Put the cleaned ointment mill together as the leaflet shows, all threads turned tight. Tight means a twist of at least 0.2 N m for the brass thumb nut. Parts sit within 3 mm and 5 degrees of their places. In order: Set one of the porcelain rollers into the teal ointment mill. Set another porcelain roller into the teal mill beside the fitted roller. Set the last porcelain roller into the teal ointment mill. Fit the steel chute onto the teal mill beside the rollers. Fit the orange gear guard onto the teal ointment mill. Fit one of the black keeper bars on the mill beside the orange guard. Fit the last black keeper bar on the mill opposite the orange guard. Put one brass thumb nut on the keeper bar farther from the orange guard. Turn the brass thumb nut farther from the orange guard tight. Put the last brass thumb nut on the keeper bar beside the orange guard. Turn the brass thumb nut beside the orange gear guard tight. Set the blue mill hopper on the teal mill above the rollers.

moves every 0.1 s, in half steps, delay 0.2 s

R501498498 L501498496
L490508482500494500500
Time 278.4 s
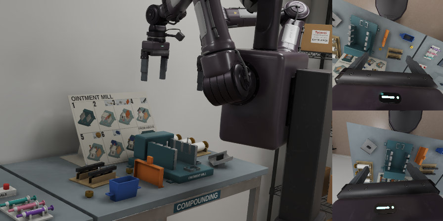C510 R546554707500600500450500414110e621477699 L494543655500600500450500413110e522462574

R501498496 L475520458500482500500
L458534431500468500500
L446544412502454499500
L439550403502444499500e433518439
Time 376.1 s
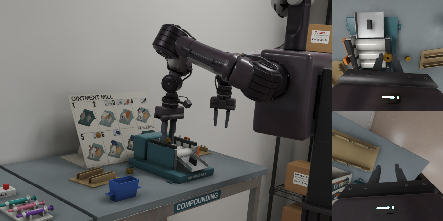C510 R571602768500600500597500475040e642512760 L511603688500600500414500448026e507507619

L502502499500618500500e518470511
L501502498500618500500
L501502498500618500500e521470513
L501502498500618500500
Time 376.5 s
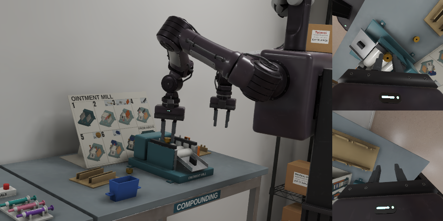C510 R571602768500600500597500475040e642512760 L511603688500600500406500533026e511500620

L502502499500618500500
L502502499500618500500e512488513
L502502499500618500500e505498509
L502502499500618500500e504500507
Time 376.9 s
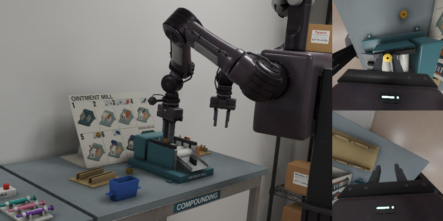C510 R571602768500600500597500475040e642512760 L511603688500600500467500594026e514495622

L502502499500618500500e504500505
L502502499500618500500e499504504
L502502499500618500500e500504506
L502502499500618500500e502502506
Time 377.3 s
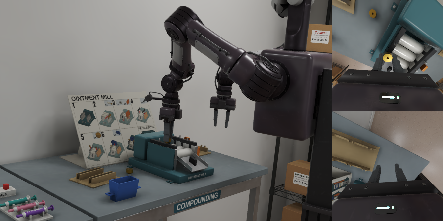C510 R571602768500600500597500475040e642512760 L511603688500600500553500585026e515494622

L502502499500618500500e501504504
L502502499500618500500e497508503
L502502499500618500500e499506504
L502502499500618500500e502502506
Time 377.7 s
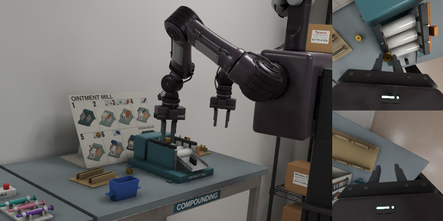C510 R571602768500600500597500475040e642512760 L511603688500600500599500512026e515494622

L504502499500618500500e499504504
L504502499500618500500e499504504
L504502499502618499500e502502506
L504502499500618500500e500504506
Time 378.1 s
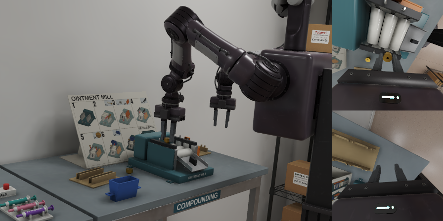C510 R571602768500600500597500475040e642512760 L511603688500600500571500430026e515494622

L504502499500610500500
L504502499499568498500
L504502499499524498500
hold
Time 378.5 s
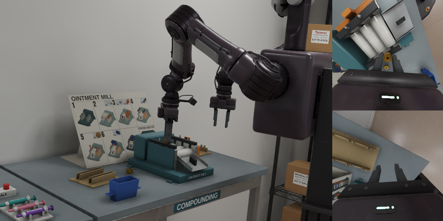C510 R571602768500600500597500475040e642512760 L511603688499600500506500400026e516492623

hold
L501498498500500500500
hold
hold
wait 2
